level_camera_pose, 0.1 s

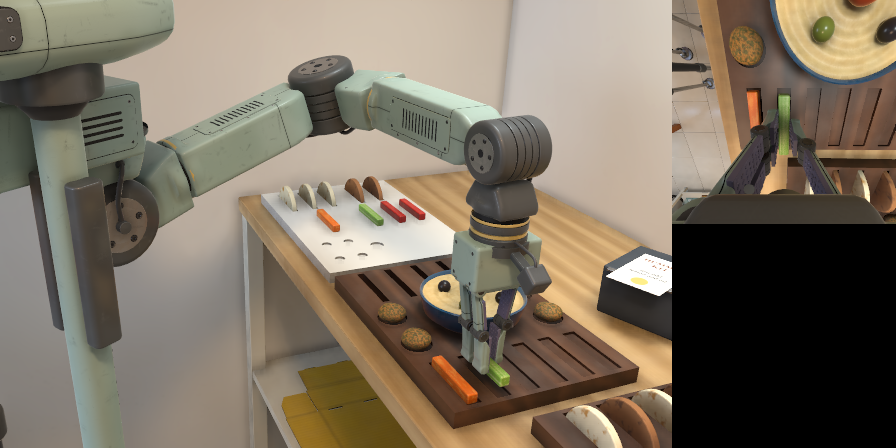R 184 461 741, 0 100 0, 93 0 37, 13. Base. Camera 517, 1 38 93, 100 -2 0
R546615435500600500593500537013 B500500500

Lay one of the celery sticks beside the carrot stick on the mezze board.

R546617435500600500593500537012
